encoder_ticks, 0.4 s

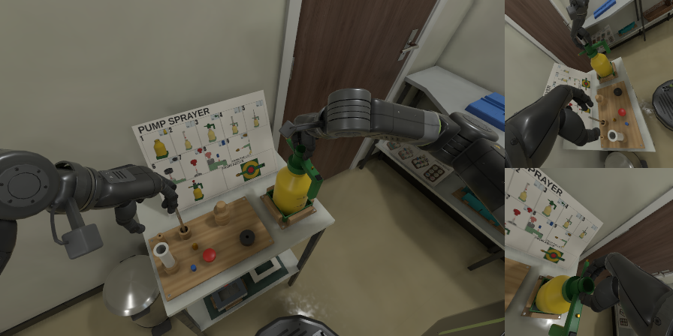R joints 77 37 -66 114 46 -107 74, 483 -157 257, 0 -7 -100, 97 -24 2, 28, tips 14 25 124, 24 67 125, 6 69 125, -10 43 56, -22 42 51. L joints 84 61 -66 104 108 -75 -27, 438 223 300, 0 0 -100, -35 94 0, 44, tips 15 -17 124, 24 -76 125, 6 -76 125, -10 -40 66, -22 -39 59. Torso joints 341. Base. Camera 165 182 703, 55 -33 -76, -48 -88 3
2925,2465,1297,3345,2572,833,2893,28,14,25,124,24,67,125,6,69,125,-10,43,56,-22,42,51,3003,2744,1299,3226,3276,1192,1742,44,15,-17,124,24,-76,125,6,-76,125,-10,-40,66,-22,-39,59,341,0,0,2048

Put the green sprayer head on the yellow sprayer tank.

3179,2326,969,3131,2863,723,3491,13,17,45,118,22,58,122,6,59,122,-10,43,56,-21,42,51,3011,2745,1291,3224,3280,1194,1740,44,15,-18,124,24,-77,125,6,-77,125,-10,-40,67,-21,-39,59,340,0,0,2048
